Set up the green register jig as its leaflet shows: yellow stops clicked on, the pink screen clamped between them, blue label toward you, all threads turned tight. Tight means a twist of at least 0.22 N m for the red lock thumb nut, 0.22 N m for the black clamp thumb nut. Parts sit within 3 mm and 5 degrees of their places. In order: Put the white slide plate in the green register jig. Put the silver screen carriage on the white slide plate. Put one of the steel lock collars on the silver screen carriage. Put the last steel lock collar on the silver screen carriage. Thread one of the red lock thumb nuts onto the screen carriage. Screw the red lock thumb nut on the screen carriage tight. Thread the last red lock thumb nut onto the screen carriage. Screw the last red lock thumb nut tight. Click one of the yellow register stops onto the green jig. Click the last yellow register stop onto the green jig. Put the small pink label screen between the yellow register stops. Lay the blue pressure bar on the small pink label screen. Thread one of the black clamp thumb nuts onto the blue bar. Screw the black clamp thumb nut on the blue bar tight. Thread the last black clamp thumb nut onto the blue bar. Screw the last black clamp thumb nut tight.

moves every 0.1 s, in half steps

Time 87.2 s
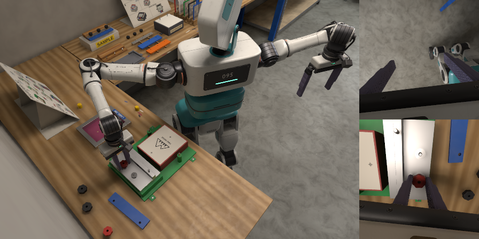C549 R436734399500600500423500436034e406659468 L641683455500600500404500471128e673650514

R500500500500506500500
hold
hold
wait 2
R500500500500454500500
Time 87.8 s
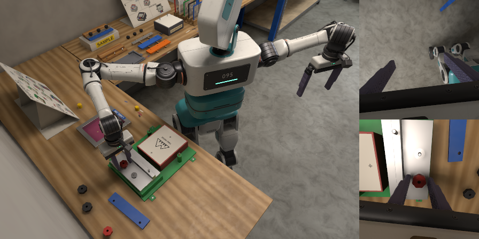C549 R436734399500600500423500437046e406659468 L641683455500600500404500471128e673650514

R500500500500408500500
R500500498500392500500e500502498
R500500498500390500500
R500500500498390500500
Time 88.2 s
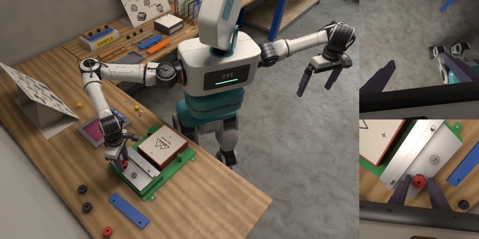C549 R436734399500600500488500401046e406659468 L641683455500600500404500471128e673650514

R500500500498390500500e500504502
R500500500500390502500
R500500500500392502500
R500500500500392500500e500504500
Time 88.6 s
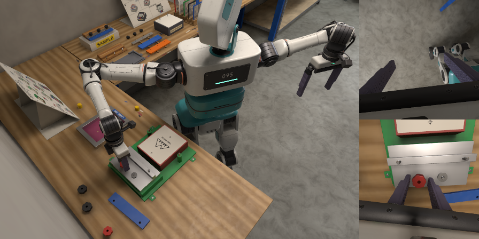C549 R436735399500600500565500424046e406659468 L641683455500600500404500471128e673650514

R500500500500390500500
R500500500500390500500
R500500500500392500500e500502500
R500500500500392500500
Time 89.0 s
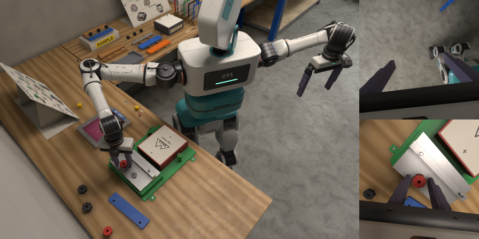C549 R436734399500600500600500498046e405660468 L641683455500600500404500471128e673650514

R500500500500390500500
R500500500500390500500e500502500
R500500500500390500500
R500500500500392500500
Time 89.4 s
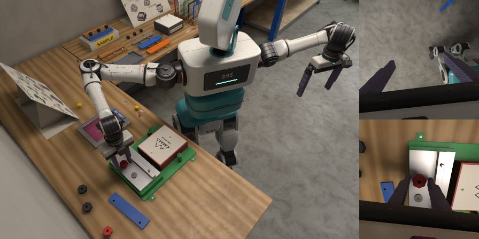C549 R436735399500600500568500573046e405660468 L641683455500600500404500471128e673650514

R500500500500392500500e498504504
R500500500500390500500
R500500500500390500500
R500500502500392500500e500504502
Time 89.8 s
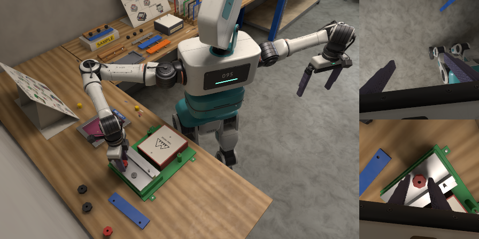C549 R436735399500600500492500600046e405660468 L641683455500600500404500471128e673649514

R500500500500392500500
R500500500500390500500
R500500500500390500500
R500500500500390502500e500502498
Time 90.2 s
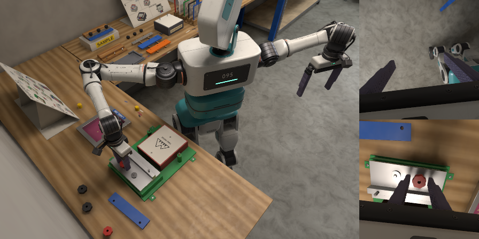C549 R436734399501600500421501561046e405660468 L641683455500600500404500471128e673650514

R500500500500390502500
R500500500500392500500e500504500
R500500500500400500460
R500500500500434500460
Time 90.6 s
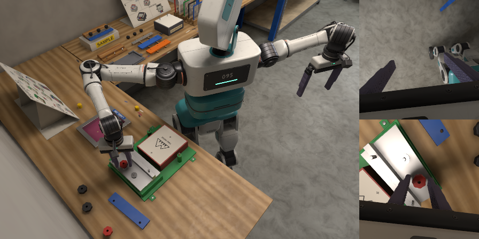C549 R436734399500600500401500485046e405661468 L641683455500600500404500471128e673650514

R500500500500474500460
hold
R500500500500500500460
R500500500500500500490
R500500500500500500490
R500500500500500500490
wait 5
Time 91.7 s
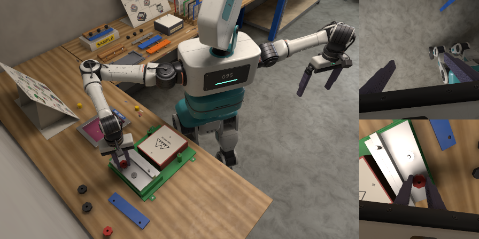C549 R436734399500600500404500473032e405661468 L641683455500600500404500471128e673650514

R500500500500546500500
R500500500500592500500e500502498
R500500500500608500500
R500500500500610500500
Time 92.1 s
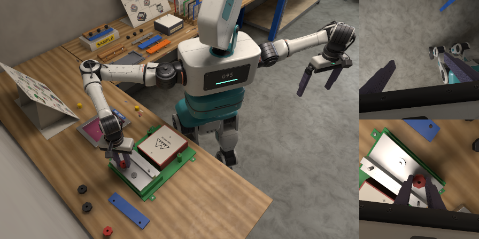C549 R436734399500600500404500528031e405661468 L641683455500600500404500471128e673650514

R500500500500610500500e500502498
R500500500500610500500
R500500500500608500500
R500500500500608498500e500502502
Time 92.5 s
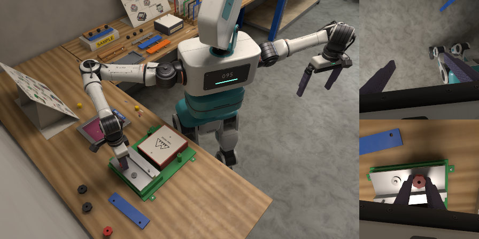C549 R436734399500600500456500590031e405660468 L641683455500600500404500471128e673650514

R500500500500610498500
R500500500500610500500
R500500500500610500500
R500500500500610498500e500500502
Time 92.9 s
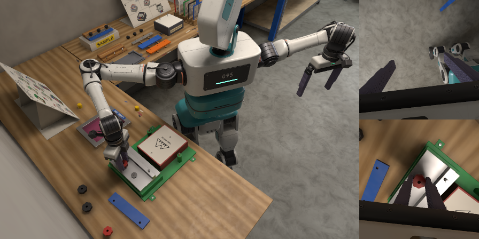C549 R436735399500600500537500593031e405660468 L641683455500600500404500471128e673650514

R500500500500610498500
R500500498500610498500
R500500498500610498500e500502498
R500500498500610498500
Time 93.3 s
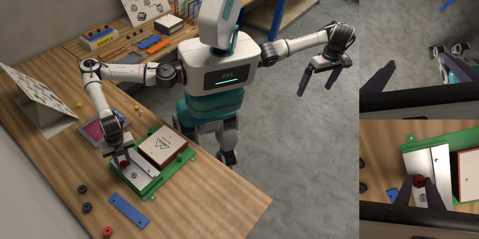C549 R436735399500600500594500534031e405660468 L641683455500600500404500471128e673650514

R500500498500608498500
R500500498500608498500e500502500
R500500498498610498500
R500500498498610498500
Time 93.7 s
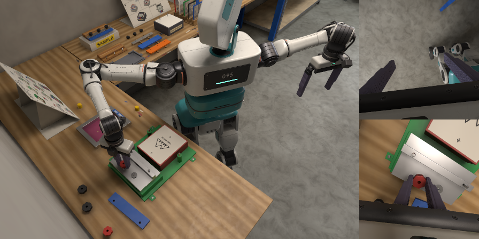C549 R436735399500600500589500454031e405660468 L641683455500600500404500471128e673650514

R500500498498610500500
R500500498498610500500e500502502
R500500498498610500500
R500500498498610500500
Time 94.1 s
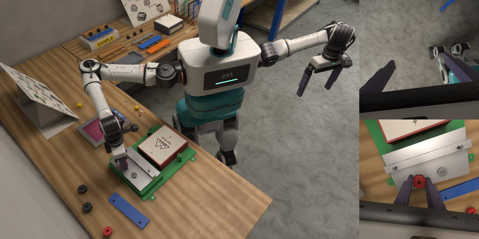C549 R436735399500600501525501403031e405660467 L641683455500600500404500471128e673650514

R498500500498610500500e500502506
R498500500498608500500
R500500500498608500500
R500500500500602500514
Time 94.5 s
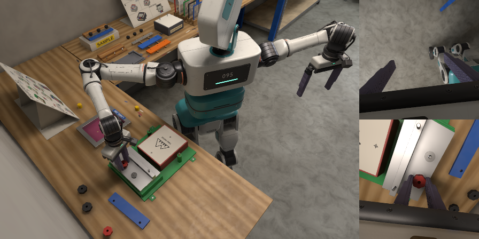C549 R436735399500600500445500416031e406659468 L641683455500600500404500471128e673650514

R500500500500566500500
R500500500498526500500
R500500500500506500500
hold
